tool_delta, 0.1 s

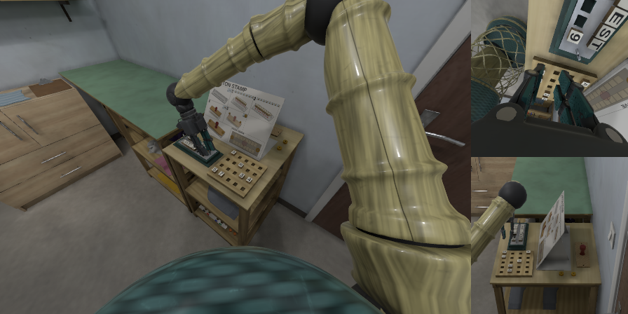R -125 456 496, 34 91 -25, 60 0 80, 29. Head -5 46. Camera 566, 0 71 70, 100 0 0

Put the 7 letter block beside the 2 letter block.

R452490522501499500500
